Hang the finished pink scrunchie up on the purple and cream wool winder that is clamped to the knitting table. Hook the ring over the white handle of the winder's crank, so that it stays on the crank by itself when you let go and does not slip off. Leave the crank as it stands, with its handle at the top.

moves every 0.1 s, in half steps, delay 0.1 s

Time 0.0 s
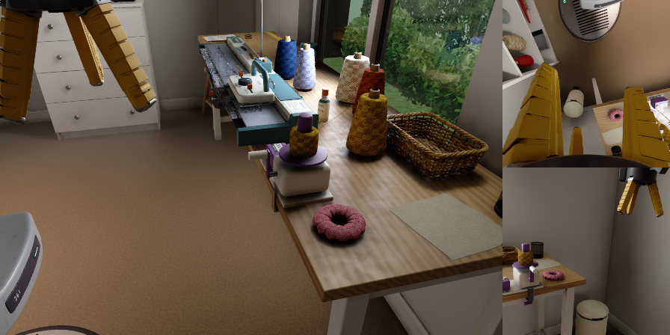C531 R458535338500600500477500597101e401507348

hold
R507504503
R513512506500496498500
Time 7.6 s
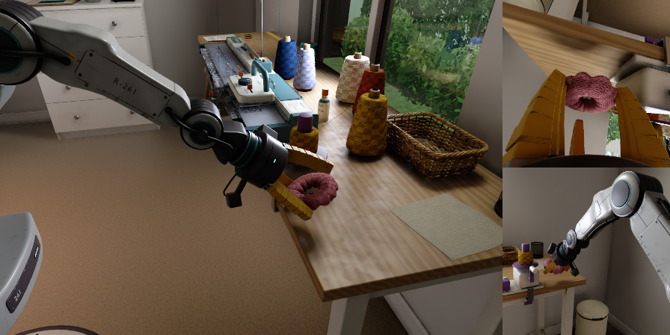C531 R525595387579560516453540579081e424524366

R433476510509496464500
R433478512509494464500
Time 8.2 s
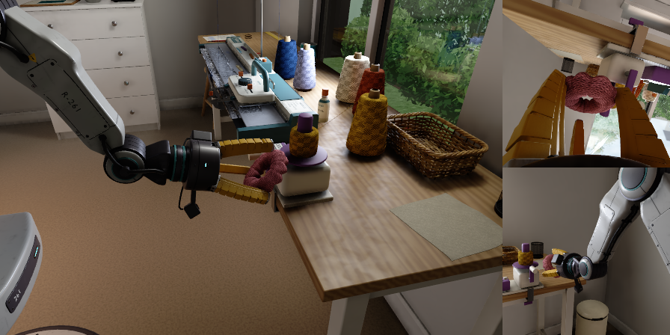C531 R504588392594523525466549581081e415516367

R456494531511492464500
R461500536513490464500
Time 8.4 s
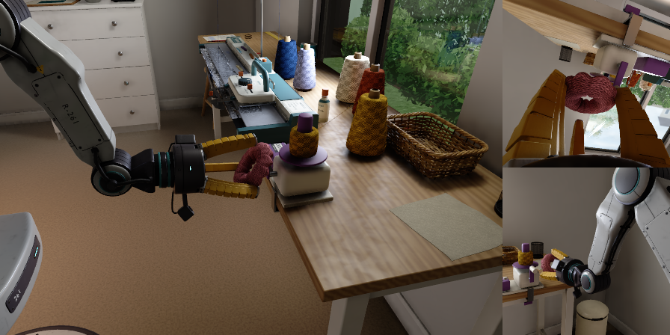C531 R498587394595510529470550582081e417518369

R468506543513490464500
R477512548513488466500
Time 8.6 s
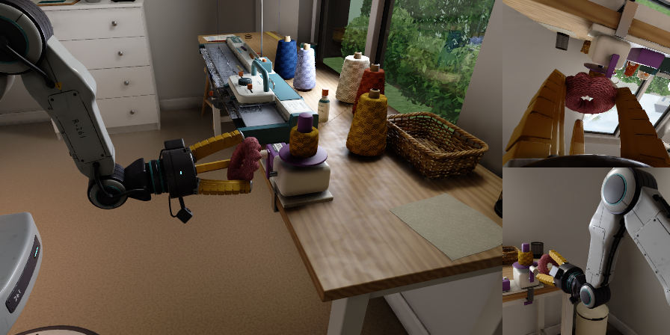C531 R494587398595496532474550583081e421523373

R487516549512490470500
R493518544511490476500
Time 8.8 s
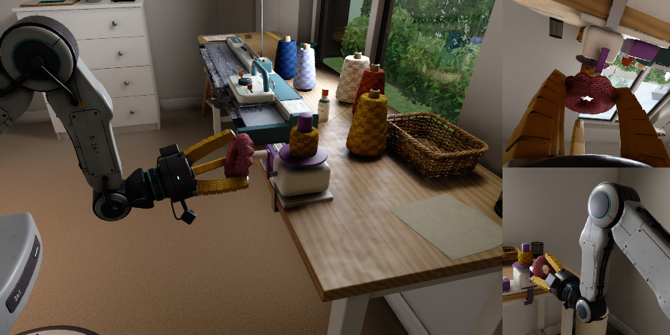C531 R492588403592483536476549584081e427530377

R497514533507494483500
R499510520504496489500
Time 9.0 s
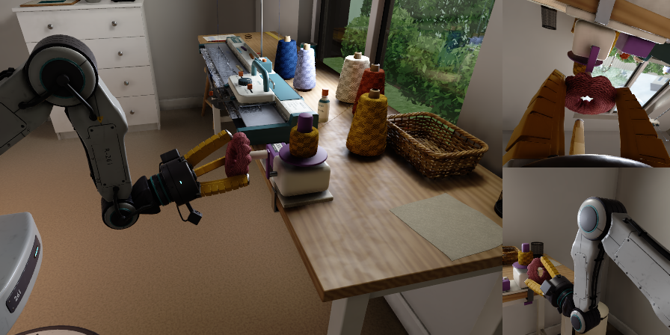C531 R492590408589475538478548585081e431538381

hold
hold
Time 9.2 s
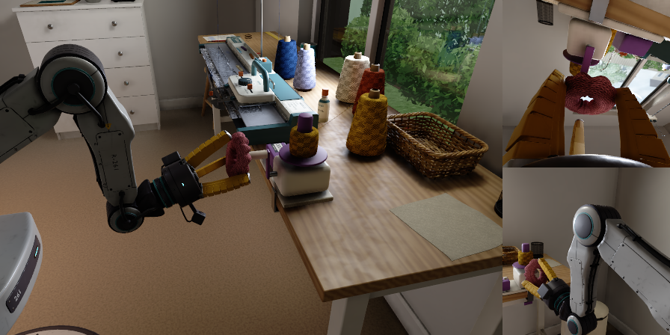C531 R492591409588472538478548585081e432541383

hold
hold
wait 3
